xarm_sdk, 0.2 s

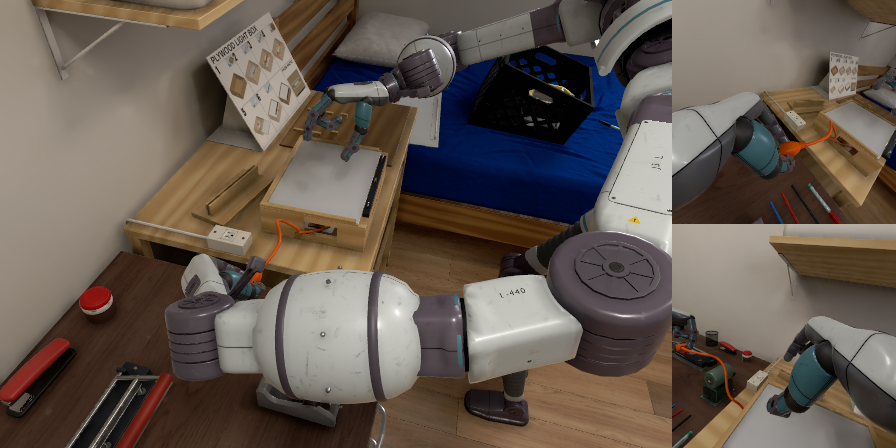R 636 215 235, 31 49 -81, 88 18 44, 50, tips 22 5 153, 21 98 155, 8 55 93. L 661 573 153, -23 -67 -71, -95 32 0, 10, tips 21 -35 153, 24 -75 155, 9 -56 78. Base. Camera 379 1038 764, 20 -72 -66, -95 -30 4
right.set_servo_cartesian([636.3, 215.0, 234.7, 151.4, -22.2, 113.0])
right.set_gripper_position(360)
right.move_thumb(21.5, 5.3, 153.1)
right.move_index(21.3, 97.6, 154.6)
right.move_middle(8.2, 54.5, 92.8)
left.set_servo_cartesian([661.2, 573.4, 153.5, -179.8, -45.1, -108.8])
left.set_gripper_position(72)
left.move_thumb(21.4, -34.9, 152.9)
left.move_index(24.3, -74.9, 154.8)
left.move_middle(8.8, -55.6, 78.2)
base.move(0.0, 0.0, 0.0)

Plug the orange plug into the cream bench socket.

right.set_servo_cartesian([648.0, 222.1, 241.3, 146.0, -23.8, 123.4])
right.set_gripper_position(267)
right.move_thumb(21.5, 15.8, 153.1)
right.move_index(21.8, 89.9, 154.5)
right.move_middle(8.2, 54.5, 92.7)
left.set_servo_cartesian([687.4, 539.7, 166.2, -179.7, -48.7, -115.1])
left.set_gripper_position(0)
left.move_thumb(24.7, -57.9, 145.9)
left.move_index(27.3, -52.4, 146.1)
left.move_middle(8.8, -55.2, 78.8)
base.move(0.1, -0.2, 0.0)
